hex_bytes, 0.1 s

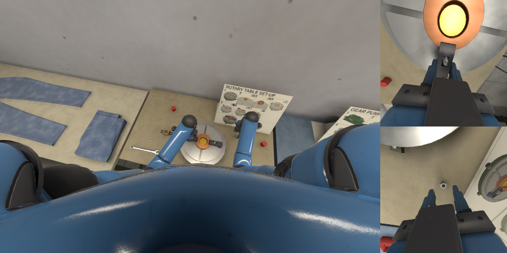R 336 834 335, 0 100 -1, -21 1 98, 45. L -3 786 288, 0 100 0, -23 0 -97, 32. Base. Camera 890, 0 91 42, 100 0 0

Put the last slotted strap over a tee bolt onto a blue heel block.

80080080080080080086280180A815804818800862800800800
